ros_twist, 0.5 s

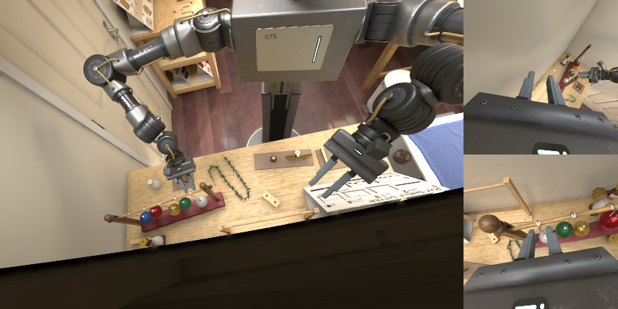R 524 -363 275, 61 25 -75, 38 -93 0, 22. L 574 58 610, 58 -58 -58, -70 -71 0, 26. Base. Camera 700 -60 1104, -36 -16 -92, -9 99 -14

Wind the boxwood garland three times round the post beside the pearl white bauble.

right_twist: {linear: {x: -0.034, y: -0.014, z: 0.043}, angular: {x: 0.00, y: 0.00, z: 0.00}}
right_gripper: {position: 0.022}
left_twist: {linear: {x: 0.000, y: 0.000, z: 0.000}, angular: {x: 0.00, y: 0.00, z: 0.00}}
left_gripper: {position: 0.026}
cmd_vel: {linear: {x: 0.000, y: 0.000}, angular: {z: 0.000}}
